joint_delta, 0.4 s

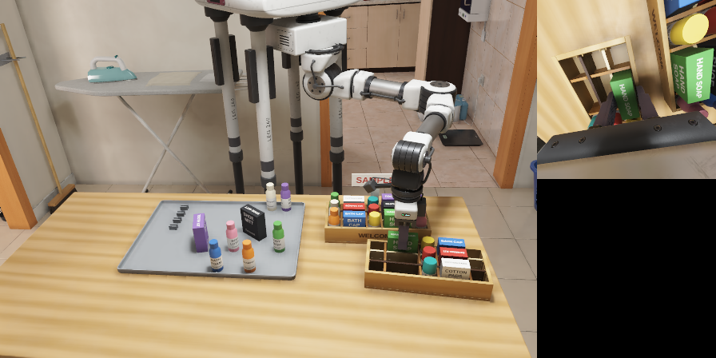R joints -30 88 91 94 93 89 71, 758 -164 76, 1 0 -100, -70 72 -1, 35. Torso joints 682. Base. Camera 1364 -864 759, -76 43 -49, 53 85 -7

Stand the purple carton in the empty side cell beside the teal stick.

R519534467541463529493511 B500500500
